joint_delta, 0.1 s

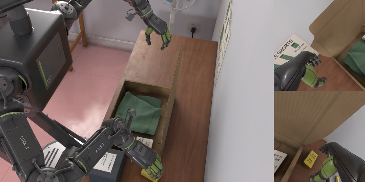R joints 74 43 -98 115 31 -77 93, 485 -152 80, 4 -1 -100, 99 -15 4, 90, tips 15 -6 124, 21 99 125, 4 99 125, -13 99 122, -27 96 106. L joints 58 88 -49 127 77 -66 31, 407 338 252, 0 1 -100, -98 18 1, 49, tips 15 -15 124, 21 -79 125, 4 -79 125, -13 -79 121, -28 -81 109. Torso joints 409. Base. Camera 582 -659 1041, -17 66 -73, 97 26 0

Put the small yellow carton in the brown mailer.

R487487499467490519497499t500501500i500499500m500500500r500499500l499503498 L500501500501500500500499t500500500i500500500m500500500r500500500l500500500 B500500500
